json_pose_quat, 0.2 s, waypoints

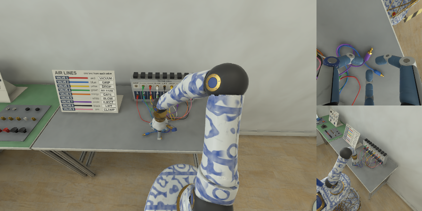R 423 143 900, 0 0 -100, -45 89 0, 32, tips 0 -24 133, 21 12 133, -21 12 133. Base. Head 0 48. Camera 19 151 1594, 67 0 -74, 0 -100 0
{"arm": {"position": [0.423, 0.143, 0.900], "rotation": [0.001, -0.231, 0.973, 0.001], "gripper": 0.032, "thumb": [0.000, -0.024, 0.133], "index": [0.021, 0.012, 0.133], "middle": [-0.021, 0.012, 0.133]}, "base": [0.000, 0.000, 0.000], "head": [0.000, 0.836]}

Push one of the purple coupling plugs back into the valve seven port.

{"arm": {"position": [0.423, 0.145, 0.887], "rotation": [0.001, -0.238, 0.971, 0.001], "thumb": [0.000, -0.024, 0.132]}}
